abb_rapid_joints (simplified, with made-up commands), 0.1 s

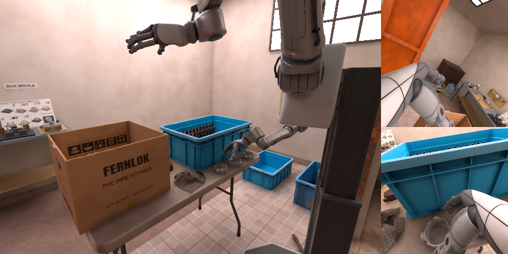R joints -7 41 -56 120 -26 -62 134, 418 -178 105, 34 53 -78, 71 -69 -15, 91, tips 10 -3 134, 26 104 135, 7 105 135, -11 43 71. L joints -3 127 28 132 -125 76 -11, 537 377 706, 92 -14 -37, -19 -98 -9, 104, tips 9 10 133, 25 -112 135, 7 -113 135, -11 -113 131. Torso joints 864. Base. Camera 60 908 612, 48 -84 -26, -87 -50 -1
T_ROB_R: MoveAbsJ [-6.6,41.3,-55.7,119.9,-26.3,-62.2,133.5], v10, fine, tool0;
T_ROB_R: g_MoveTo 91.0;
T_ROB_R: Set_thumb [9.9,-2.7,133.9];
T_ROB_R: Set_index [25.7,104.2,135.4];
T_ROB_R: Set_middle [6.9,104.7,135.2];
T_ROB_R: Set_ring [-11.1,43.2,71.0];
T_ROB_L: MoveAbsJ [-3.1,127.3,28.3,132.4,-124.7,76.1,-11.2], v10, fine, tool0;
T_ROB_L: g_MoveTo 103.7;
T_ROB_L: Set_thumb [8.8,9.9,133.1];
T_ROB_L: Set_index [24.9,-112.5,134.8];
T_ROB_L: Set_middle [6.5,-112.5,135.3];
T_ROB_L: Set_ring [-11.3,-113.1,131.3];
Set_torso [863.7];
Set_base [0.0,0.0,0.0];

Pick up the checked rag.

T_ROB_R: MoveAbsJ [1.9,42.6,-59.7,119.0,-12.8,-51.2,128.7], v400, fine, tool0;
T_ROB_R: g_MoveTo 91.1;
T_ROB_R: Set_thumb [9.5,-2.6,133.9];
T_ROB_R: Set_index [25.7,104.3,135.4];
T_ROB_R: Set_middle [6.9,104.9,135.2];
T_ROB_R: Set_ring [-11.2,43.2,71.1];
T_ROB_L: MoveAbsJ [-3.0,127.2,28.3,132.5,-124.8,76.1,-11.2], v10, fine, tool0;
